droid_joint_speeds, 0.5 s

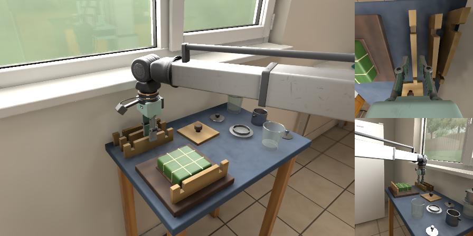R joints 69 86 213 209 0 -86 -69, 364 -823 59, 0 0 -100, 0 -100 0, 25. Torso joints 620. Base. Camera 695 -236 492, -53 -70 -48, -80 59 2

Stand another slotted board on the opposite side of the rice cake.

[0.00, 0.00, 0.000, 0.000, 0.00, 0.00, 0.00, 1.00, 0.000, 0.000, 0.000, 0.000]
